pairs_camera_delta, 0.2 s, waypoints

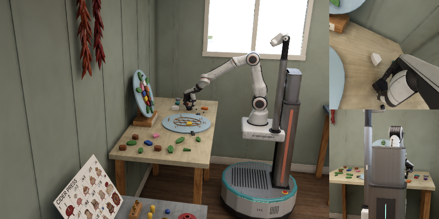R 213 -28 2942, 0 94 35, -76 -23 61, 18, tips 22 39 176, 22 95 178, 9 62 102, -14 57 90, -30 56 82. Base. Camera 1032, 1 -94 -35

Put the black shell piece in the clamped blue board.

position x=-1 y=-9 z=-3 grip=-15 thumb thumb_x=+1 thumb_y=+15 thumb_z=-3 index index_x=+2 index_y=-16 index_z=-4 middle middle_x=+0 middle_y=+0 middle_z=-5 ring ring_x=+0 ring_y=+0 ring_z=-4 little little_x=+1 little_y=+1 little_z=-4 | base forward=+0 left=+0 turn_left=+0.0
